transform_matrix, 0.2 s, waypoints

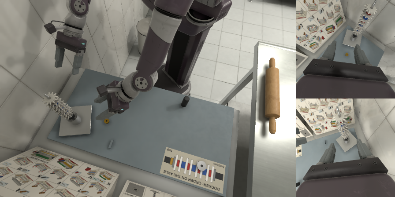R 603 39 302, 65 35 -67, 47 -88 1, 67. L 590 250 276, 68 -31 -66, -42 -91 -1, 57. Base. Camera 593 533 849, -26 -33 -91, -80 61 1
right matrix: 0.591 0.473 0.653 0.603 0.322 -0.881 0.346 0.039 0.739 0.006 -0.673 0.302; gripper: 0.067
left matrix: 0.600 -0.416 0.684 0.590 -0.279 -0.909 -0.309 0.250 0.750 -0.006 -0.661 0.276; gripper: 0.057
base: 0.000 0.000 0.000

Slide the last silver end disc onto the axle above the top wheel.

right matrix: 0.591 0.472 0.654 0.603 0.322 -0.881 0.345 0.039 0.739 0.007 -0.673 0.302
left matrix: 0.620 -0.358 0.698 0.563 -0.239 -0.934 -0.267 0.293 0.747 -0.002 -0.665 0.257
